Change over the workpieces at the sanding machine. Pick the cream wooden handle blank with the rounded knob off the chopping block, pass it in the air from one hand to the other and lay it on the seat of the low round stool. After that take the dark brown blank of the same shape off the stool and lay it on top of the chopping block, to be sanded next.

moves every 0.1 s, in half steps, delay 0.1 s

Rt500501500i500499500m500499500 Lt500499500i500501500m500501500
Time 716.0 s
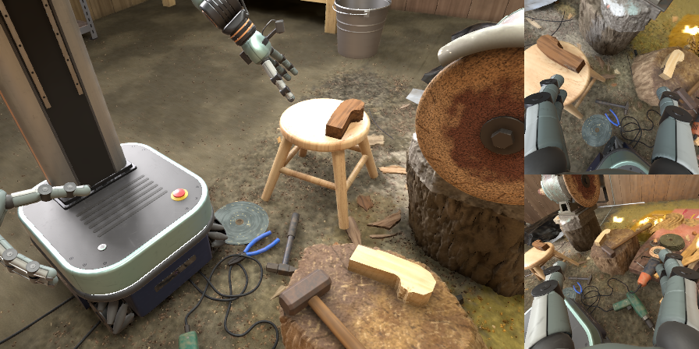C540 R420602346593536504497518402126t500425646i512574647m488574647e309544387 L510606464564576489493491401126t500575645i512426647m488426647e429539533

R497500510500496500500t500502500 L508500482499502497500t500491500i500509500m500509500
R492504523497490501500t500508503i500494502m500494502 L522504457498506495500t500488500i500512500m500512500
R486506538496484500500t500503500i500496500m500496500 L534506432498510495500t500489500i500511500m500511500
R481508547496478500500t500506502i500495502m500495502 L540506412498512492500t500492500i500510500m500510500
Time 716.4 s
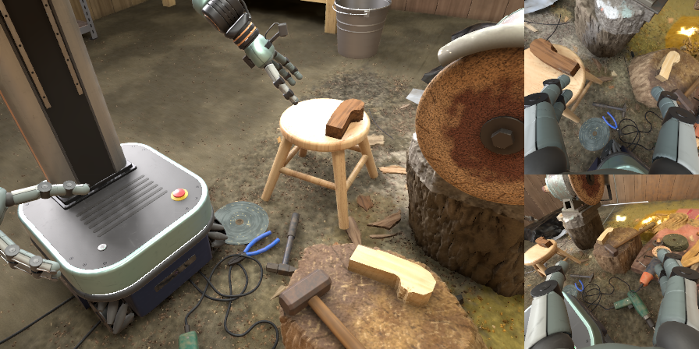C540 R418602349593536507501516401124t500430647i512571648m488571648e308544387 L513607459565574486490491401112t500565646i512436647m488436647e428543529

R478510556496474500500t500515503i500489503m500489503 L543506403498514492500t500493500i500504500m500504500
R475510562496472500500t500501500i500499500m500499500 L544508401499514493500i500504500m500504500
R474510563494470499500t500507501i500494501m500494501 L544508401499514493500t500503500
R472510562495470497500t500494498i500505498m500505498 L541506402500514491500t500494502i500510501m500510501
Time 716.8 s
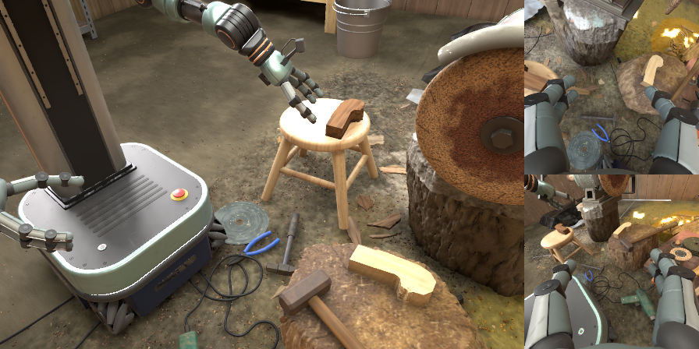C540 R413605362590536523520513403110t500437649i512564649m488564649e307542389 L523609438568571479480491402097t500557646i512443647m488443647e427555508

R471510564495472497500t500504500i500498500m500498500 L540504401500514491500t500499500i500500499m500500499
R472510562495472497500t500492497i500506498m500506498 L539504402501514494500t500490500i500507500m500507500
R472510562495470497500 L540504401503516495500t500501498i500497499m500497499
R470510561496472495500 L539504402503516495500t500502499
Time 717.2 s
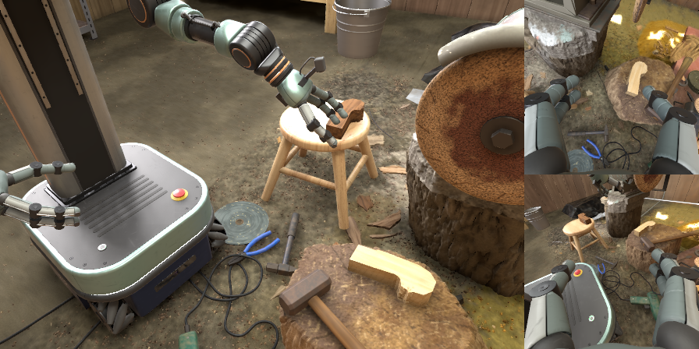C540 R407607376584536540540508409114t500435647i512566648m488566648e306542392 L532610417569567473469493405088t500553647i512448647m488448647e432561487

R471510557496474495500i500502499m500502499 L536502408503514495500
R472508553496476495500 L532500415503514495500i500498500m500498500
R477506549495478497500 L528500422503512495500
R477506545495480497500 L525500431502512497500
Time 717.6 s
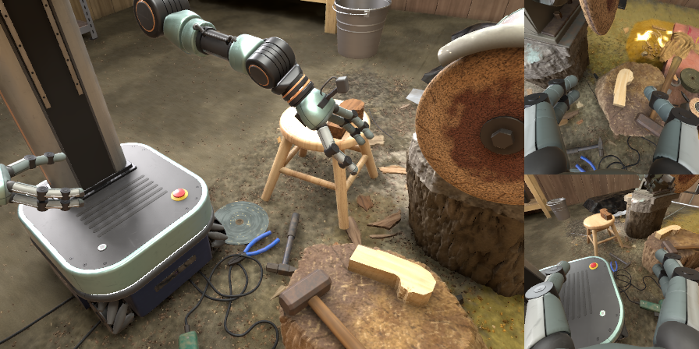C540 R401609388577535554557503418122t500430646i512569647m488569647e306541396 L540611397569565468459498409094t500556646i512445646m488445646e441562471

R481504538497482496500 L520500444501510498500
R483504534497484496500 L517498452501508498500
R489502524499488497500 L511498467501506498500
hold
